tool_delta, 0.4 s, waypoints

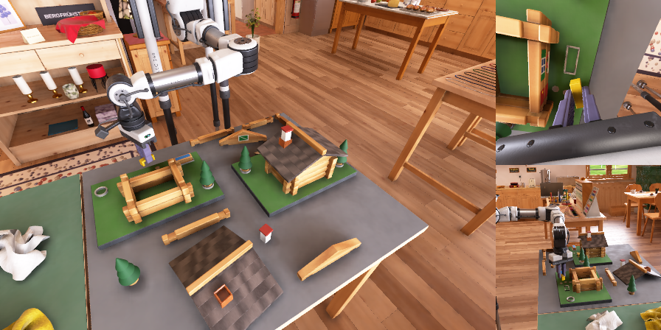R -322 496 582, 0 100 0, -80 0 60, 15. Base. Camera 1372, 0 67 74, 100 0 0

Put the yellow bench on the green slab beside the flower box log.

R544498516501500545485 B500500500
